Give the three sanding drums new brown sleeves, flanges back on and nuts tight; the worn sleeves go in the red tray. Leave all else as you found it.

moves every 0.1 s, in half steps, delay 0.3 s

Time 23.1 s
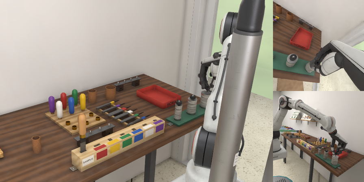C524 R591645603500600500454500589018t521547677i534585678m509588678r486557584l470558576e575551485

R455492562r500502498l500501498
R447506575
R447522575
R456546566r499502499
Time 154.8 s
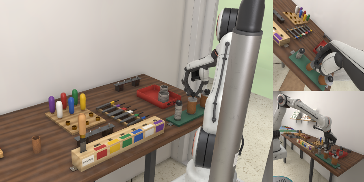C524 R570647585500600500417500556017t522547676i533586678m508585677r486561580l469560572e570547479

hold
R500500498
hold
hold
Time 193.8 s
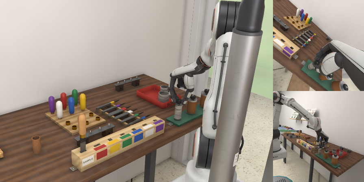C524 R552648568500600500423500564019t521547677i534587679m509588678r486557590l470556581e562539460

R481474509t502513496r499501496l500501497
R461482523
R441492536i499492497r499501497l500501497
R430510542
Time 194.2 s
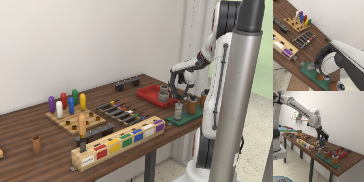C524 R551643569500600500423500564019t521547677i534587679m509587678r486558585l470557577e561539458

R432532542
R441556536r500502499l500501499
R456576526
R472584515
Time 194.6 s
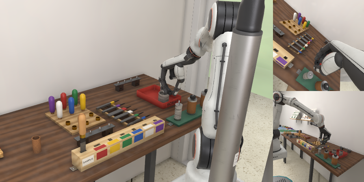C524 R540642576500600499423501564019t521547677i534587678m509587678r486558581l469559573e560540463

R487578506
R494566503
R500550500
R502536498
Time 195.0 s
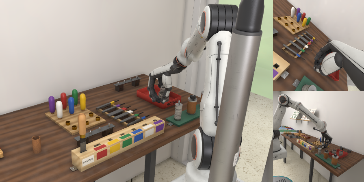C524 R530657583501600499423501564019t521547676i534587678m509587678r486560580l469560572e557544475

R502526498
R502520498
R502514498
R502508498
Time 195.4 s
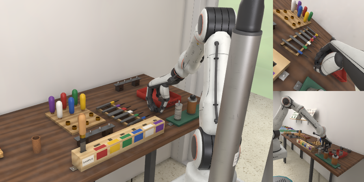C524 R529669583500600500423500564019t521547676i534587678m509587678r486560580l469560572e557547481

hold
hold
hold
hold
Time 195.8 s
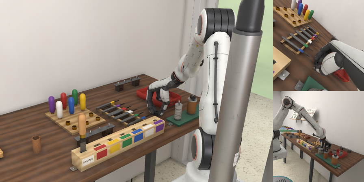C524 R529672583500600500423500564018t521547676i534587678m509587678r486560580l469560572e557547482

hold
Rt501506499i499496499m500497499
R500504498500498500500t500501500i500499500m500499500
Rt500499500i500501500m500501500
R500502498500500500500t500498500i500502500m500502500
R502494498t500497500i500502500m500502500
R502480498t500497500i500503500m500503500
R502456498t500492500i500508500m500508500r500500504l501497503
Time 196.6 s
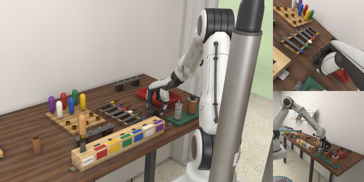C524 R529672583500600500423500564020t521546677i534588679m509589678r486560580l469560572e557547482

R502434498t500492500m500506500r500498505l500498504
R505416493r500496506l501497508
R513406490i499501500r500498508l501499505
R527410481500500502500
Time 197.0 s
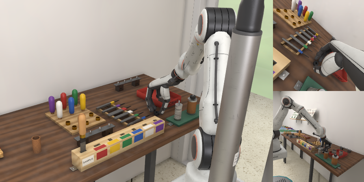C524 R529667583500600500423500564030t521542677i534592678m509593678r486560581l469559573e557546480

R542422473r500501505l501500502
R561450462501500504500r500500503l500500502
R570478454503500504500r500500503l500500502
R571504454l500500502
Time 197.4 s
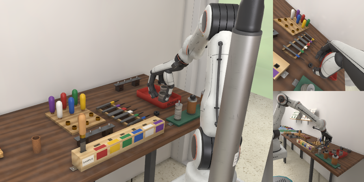C524 R532649581500600501423499564039t521536677i534597679m510597678r486557590l469556580e558542470

R562520459500500502500l501500502
R542534473
R522538484l501499501
R509538492
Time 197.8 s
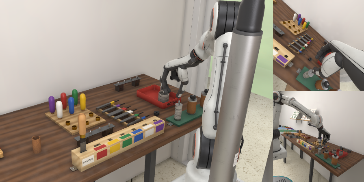C524 R546642572497600504423495564040t521536677i533597679m510597678r486557594l469556583e561539459

R504534497
R500524500
R498516498500500500500
hold
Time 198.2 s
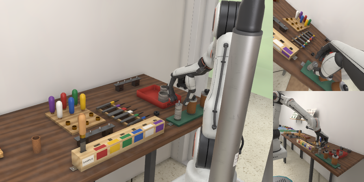C524 R552650568496600504423495564040t521536677i533597678m510597678r486557594l470555584e562539460

R500502498
hold
hold
hold
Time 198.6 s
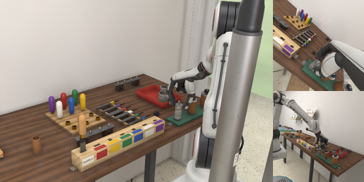C524 R551654568496600503423495564040t521536677i533597678m510597678r486557594l470555584e562540462

Rt500505500i500493500m499494500
hold
Rt500505500i500493499m500494499
Rt500504500i500493499m500494499
Rt500504500m500495500
Rt500499500i500501500m500495500
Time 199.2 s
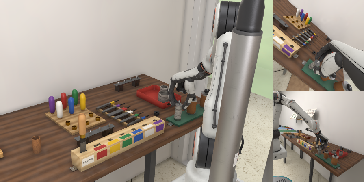C524 R551654568496600503423495564029t521540677i533591679m509591678r486557594l470555584e562540462

Rt501505499i499498499m500499499r500500499
R502500498t501511497i499495498m500497498r500500496l500501497
Rt501512497i499494498l501500496
Rt501510497r500500496l501501496
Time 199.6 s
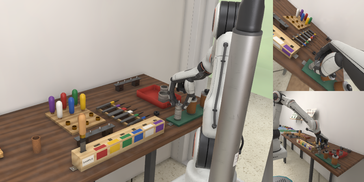C524 R551654569496600503423495564026t521541677i534589678m509587678r486557594l470555584e562540462

R500494498t501509498m500496498r500500496l501501496
R500484498r500500496
R500470500r500501496l500501497
R500460498r500501496l500501497
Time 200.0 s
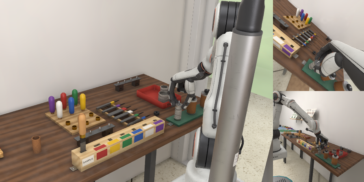C524 R552654568496600503423495564024t521543676i534589678m509588678r486557589l470556580e563540462

R494458501
R485462509r499501496l500501497
R467472520
R445484533
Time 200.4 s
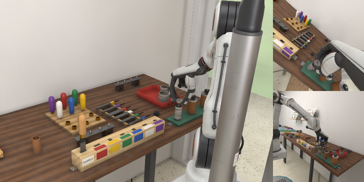C524 R552647568496600504423495564024t521543676i534589678m509587677r487557584l470558576e562539460

R428504540r500502498l500501499
R424526543i499494499l500501499
R435550537t501511497i499493498r500502499
R452574528t501513497i499492498m499495498r499502499
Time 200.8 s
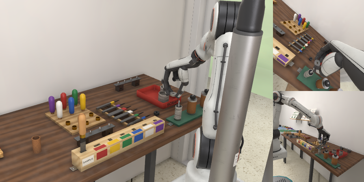C524 R542642574497600503423496564024t521543676i533589678m509587677r486558581l469559573e561539460

R470582517t501514496
R485578509
R494564503m500495498
R500546498
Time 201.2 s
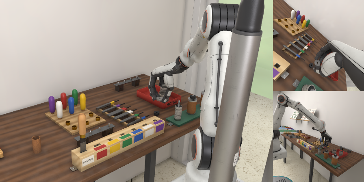C524 R530655582497600502423496564023t521543676i534588678m509587677r486561580l469560572e558542471

R502532498
R502522498t501510498m500496499
R502512498t501508498i499494498m500497499
hold
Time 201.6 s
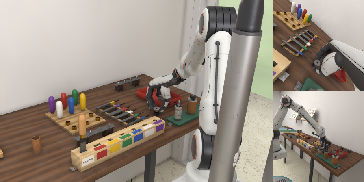C524 R528668583496600503423495564023t521544676i534589678m508587677r485561579l469560572e558546479

R500500498
hold
hold
Rt502510498
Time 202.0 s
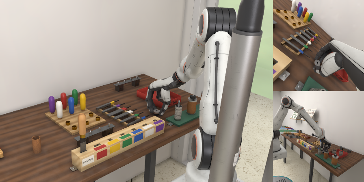C524 R529670583496600503423495564023t521543676i534588678m509587677r485561579l469560572e558546481

Rt502509498
hold
Rt501511497i499493498
Rt501505499i499497499m500498499
Rt500499500i499500500m500499500
Ri500501500m500501500
Rt500499500i500502500m500502500
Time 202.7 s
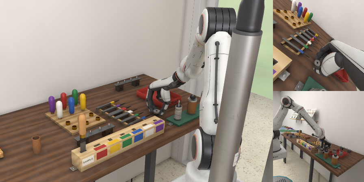C524 R528670583496600503423495564023t521543676i534588678m509587677r485561579l469560572e558546481

R500492498t500498500i500502500m500503500
R502482498t500497500i500503500m500503500
R502466500t500496500i500505500m500506500r500497504l501497503
R502448500t501498500r501496505l500498504
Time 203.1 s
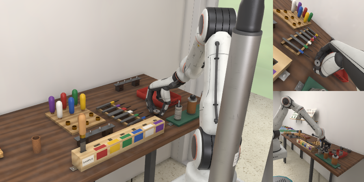C524 R528670583496600503423495564027t521541676i533590678m509589677r485561579l469560572e558547481

R505426495r500500507l501498508
R514406490r500499505l501499505
R529406481r500500503
R546422470498500498500r500500503l500500502
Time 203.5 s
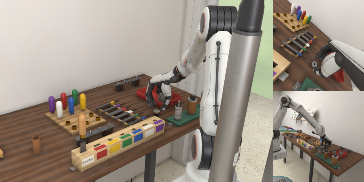C524 R529662583496600504423495564036t521537676i533595678m509595677r486558584l469557576e558545477

R563448461r500500503l500500502
R576478455496500499500r500500503l500500502
R574506456r500500503l501500502
R561524462495500497500r500500503l501500502
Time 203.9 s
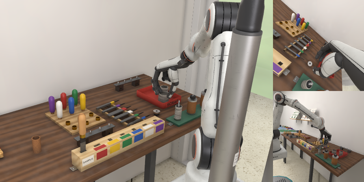C524 R536644578497600504423495564037t521537676i533596678m509595677r486558589l469556581e559540465

R538534473r500499502
R516540487l500499501
R506542497
R502542500
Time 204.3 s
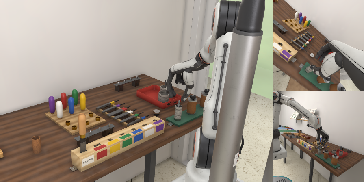C524 R550645569498600502424497564037t521537676i533596678m509595677r486558593l470556584e561539459

R500536498l501500500
R500528498
R500516498
hold
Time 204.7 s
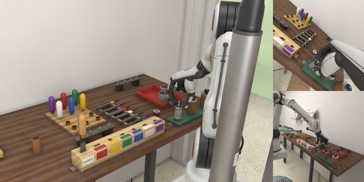C524 R552654568498600501423498564037t521537676i533596678m509595677r486557594l469555585e562540462

hold
hold
hold
hold
Rt500504500i500496500m500496500
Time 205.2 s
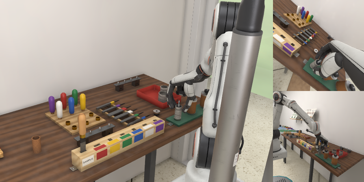C524 R552657568498600501423498564037t521537676i533596678m509595677r486557594l470555584e563540464

hold
Rt500504500i500495500m500496500
Rt500504500i500495500m500496500
Ri500495500
Rt500504500i500495500m500496500
Rt500502500i500499500m501500500
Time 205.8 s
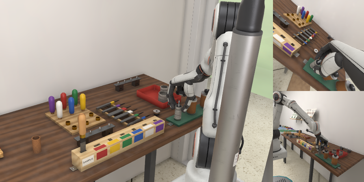C524 R552657568498600501423498564028t522542676i533591678m509591677r486557594l470555584e563540464

Rt500505498i499498499m500499499r500500497l500501498
Rt501509497i499496498m500497498r500500496l501500496
Rr500500496l501501496
R500492500t501509498i499495499m500496499r500500496l501501496
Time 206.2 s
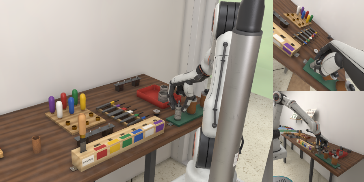C524 R551657568498600501423498564025t522543677i534589679m509589678r486557594l470555584e563540464

R500482498r500500496l501501496
R500462498r500501496l500501497
R500440500r500501496l500501497
R500426500t500508498i500494498r500501496l500501497
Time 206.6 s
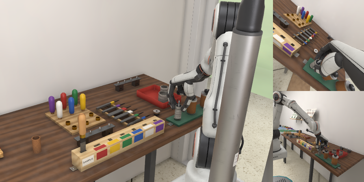C524 R552656568498600501423498564023t522545676i533589678m509589677r486557588l470557579e563540464

R500420498
R495422509500498500500r499501497l500501497
R486430525
R474448549498496500500t501508498r499502498
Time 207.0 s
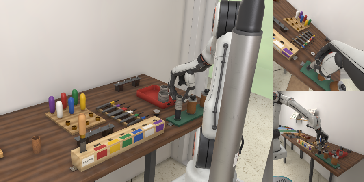C524 R552644568498600502423498564023t521545676i534588678m509589677r486558583l470558575e561539459

R464468575498494500500
R456484592500492500500
R453494597500492502500t502508498i499495499r500502499
R453500595502492502500
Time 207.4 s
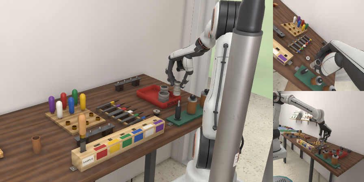C524 R548630576499600501422498563023t521544676i534588678m509589677r486559580l469559573e561539459

R453500595502494502500
R453500595502494502500
R455502595504492501500
R456512592504492501500
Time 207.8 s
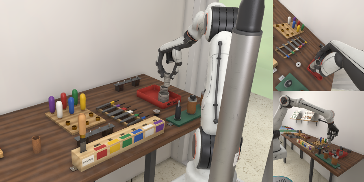C524 R538629597499600500418499558023t522544676i534588678m509589677r486561579l469559572e561546479

R459524582504494501500
R470536562
R480544538504498501500
R491540518
